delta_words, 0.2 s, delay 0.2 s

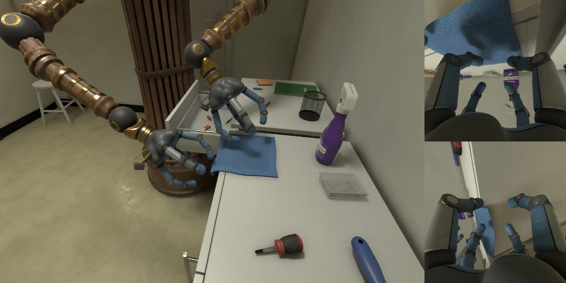R -40 438 461, 84 43 -33, -2 64 77, 77, tips 0 -48 179, 49 0 179, 0 49 179, -49 0 179. L 115 354 554, 58 69 -43, 3 51 86, 78, tips 0 49 179, 49 0 179, 0 -48 179, -48 0 179. Camera 1223, 0 59 81, 100 1 0

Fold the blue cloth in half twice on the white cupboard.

R down 1 tipaway 0 close 1t500500500i501500500m500500500r500500500 L left 78 down 1 away 39 tipnear 3 ccw 2 tipright 4t500499500i500500500m500500500r501500500
